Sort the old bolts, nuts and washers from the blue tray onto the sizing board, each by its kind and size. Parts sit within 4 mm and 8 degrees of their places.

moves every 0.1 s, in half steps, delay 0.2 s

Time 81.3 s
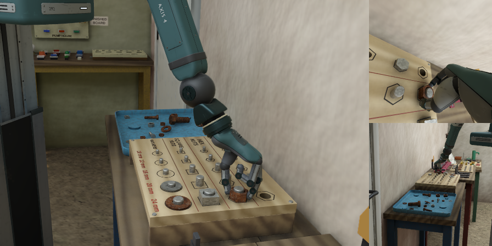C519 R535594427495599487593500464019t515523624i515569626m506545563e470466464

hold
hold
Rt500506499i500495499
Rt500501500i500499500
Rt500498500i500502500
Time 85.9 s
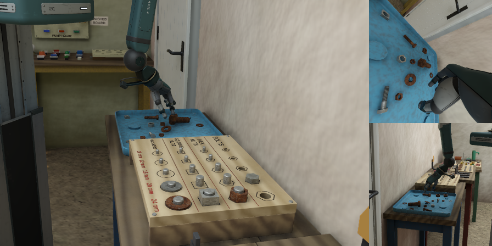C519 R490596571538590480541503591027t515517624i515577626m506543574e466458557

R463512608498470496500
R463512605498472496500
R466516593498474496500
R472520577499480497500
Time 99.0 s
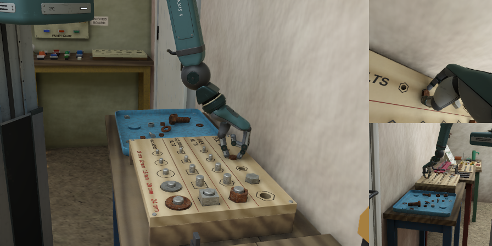C519 R538595480499600497598500482010t515529624i515565625m506543568e480460490

Rt500498500i500501500m500500502
Rm500500502
Rm500500502
Rm500500502
Rm500500502
Rm500500502
R499494502t500496500i500503500
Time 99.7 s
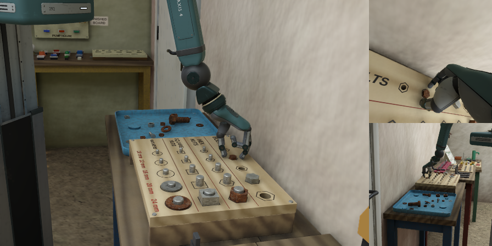C519 R538595480499600497598500482018t515523624i515571625m506543573e480460490

R496480507
R483474518
R469478535500496500500
R453484552502492501500
R440486568502490501500
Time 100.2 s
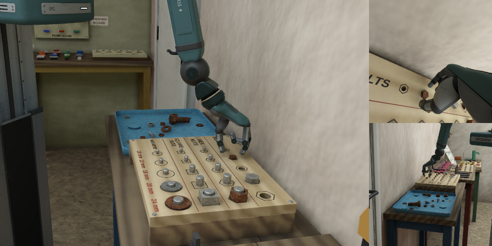C519 R537592482500600497598500482023t515520624i515574625m506543574e480456490

R433486578502488501500
R429490580502486501500
R427496583502484501500
R428500584503484499500
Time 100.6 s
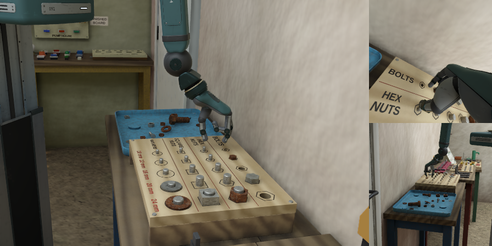C519 R525588495500600498599500489024t515520624i515574625m506543574e479449497

R428506584503482499500
R428516582502480501500
R429528580502480501500
R432538579502480501500
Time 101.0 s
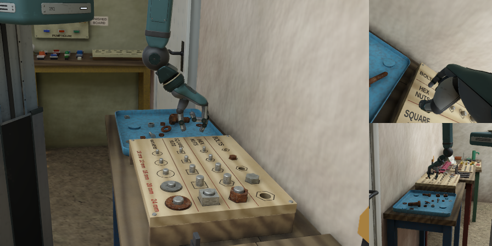C519 R509588512500600499600500502024t515520624i515574625m506543574e480447508

R438548574502480501500
R444554566502482501500
R460554548503486499500
R479552527501492498500
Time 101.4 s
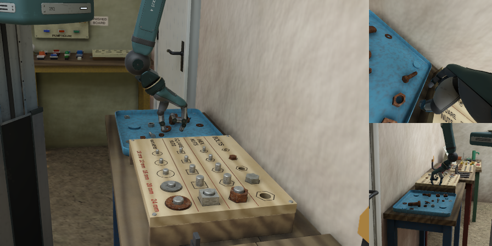C519 R494596527500600499599500517024t515520624i515574625m506543574e480456521

R492538512
R497516505
hold
hold
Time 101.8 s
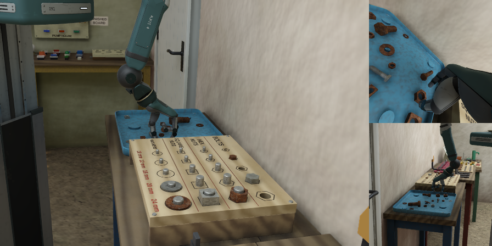C519 R489606534500600500597500523024t515520624i515574625m506543574e480468528

hold
R503514499
R503526499
R501530498
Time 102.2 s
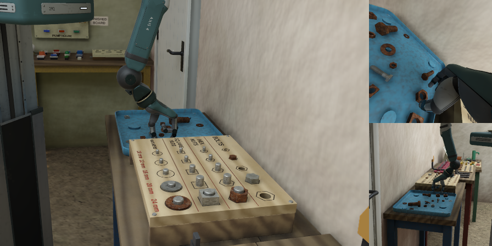C519 R489607534500600500597500523024t515520624i515574625m506543574e480468528

R500524500
R500512500
R500504500
hold
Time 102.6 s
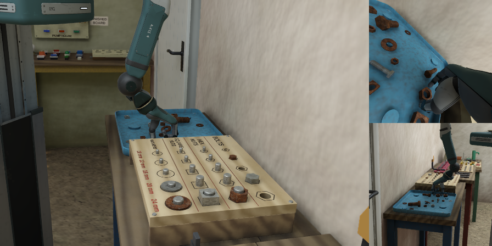C519 R489612534500600500597500523024t515520624i515574625m506543574e480474528

hold
Rt500505500i500496500
hold
Rt500505500
Rt500504500i500496500
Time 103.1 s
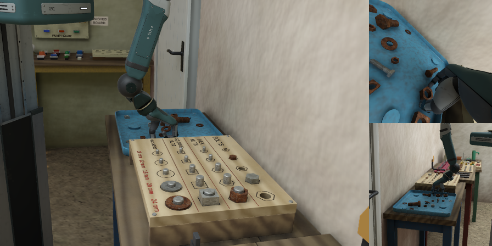C519 R489613534500600500597500523022t515520624i515573625m506543574e480474528

Rt500504500
Ri500496500
Rt500501500i500499500
Rt500504499i500495499m500500499
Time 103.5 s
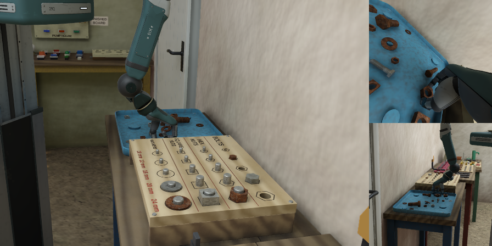C519 R489613534500600500597500523015t515526624i516569625m506543574e480474528

Rt501508498i501492498m500500497
hold
R500498500t500509498i501491498m500500497
R500492500m500500497
R500482500m500500497
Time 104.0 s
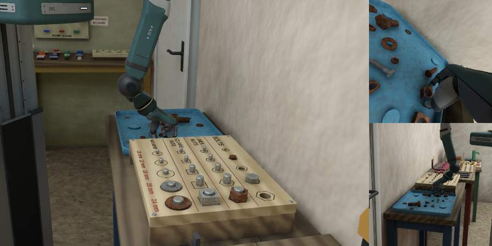C519 R489613534500600500597500523013t516527624i516568625m506543572e480474528

R500474500m500500497
R500468500
R500468500m500500497
R500470500
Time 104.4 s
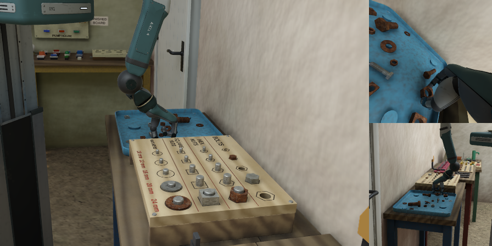C519 R489609534500600500597500523013t515527624i515567625m506543568e480471528

R500482500m500500497
hold
hold
R506488487499504502500m500501499
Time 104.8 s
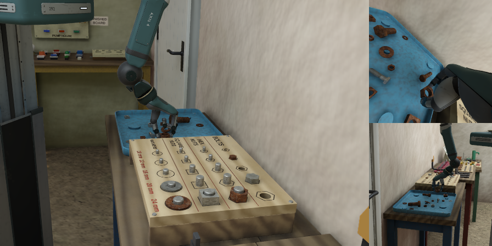C519 R489604534500600500597500523013t515527624i515567625m506543565e480465528

R513474470499510502500
R521460451500516500500
R525450437500520500500
R532444428500522500500
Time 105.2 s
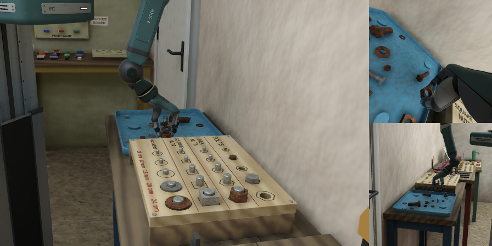C519 R490601531500600500598500520014t515527624i515567625m506544563e481462525

R535442420500524500500
R537448414500526500500
R538454408500526500500
R541464404500526500500
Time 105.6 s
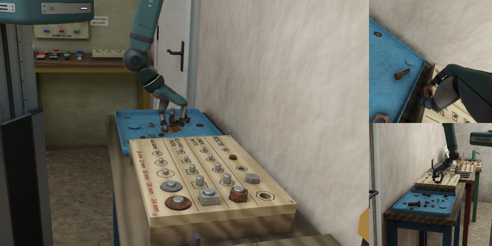C519 R497590517500600500600500504014t515527624i515567625m506544563e480450512

R543474401500526500500
R544484399500524500500
R542492398500522500500
R542498398500522500500
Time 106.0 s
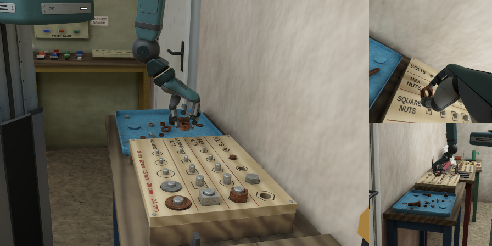C519 R506582498500600501599500485014t515527624i515567625m506544563e477441498

R539502399500522500500
R541504397500520500500
R541506400500518500500
R541510400500518500500
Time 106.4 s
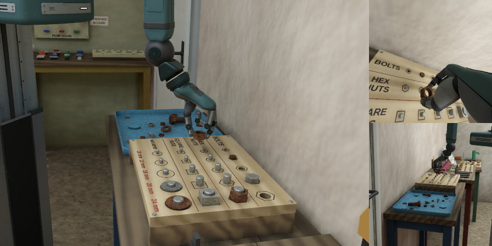C519 R515581477500600502595501469014t515527624i515567625m506544563e474441485

R540512402500516500500
R536512411498514499500
R531512422498512499500
R521518447
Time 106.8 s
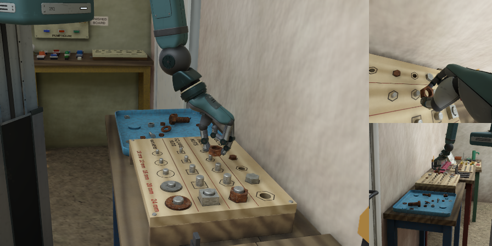C519 R525583456499600503590502457014t515527624i515567625m506544563e472447475

R511522469498504499500
R503516488
hold
R498500499
